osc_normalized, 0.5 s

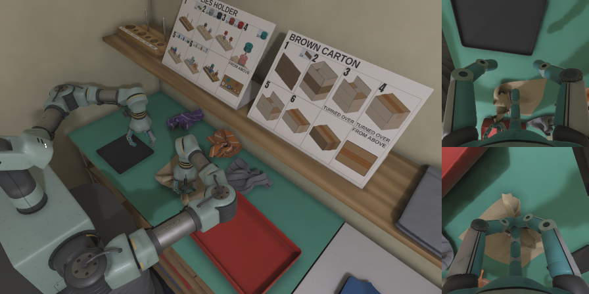R 473 -29 76, -12 -1 -99, -33 94 3, 0, tips 0 -9 142, 7 2 142, -6 4 141. L 497 277 119, 0 0 -100, 76 65 0, 70, tips 0 42 147, 37 -21 147, -37 -21 146. Base. Camera 47 -579 1043, 53 46 -71, 70 -71 6

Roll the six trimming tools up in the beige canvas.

[0.128, -0.046, -0.069, -0.013, 0.122, 0.001, 0.63, 0.000, 0.000, 0.000, 0.000, 0.000, 0.000, 0.000, 0.000, 0.000, 0.000, 0.000, 0.000, 0.000, 0.000, 0.000, 0.01, 0.000, 0.000, 0.000, 0.000, 0.000, 0.000, 0.000, 0.000, 0.000, 0.000, 0.000, 0.000]
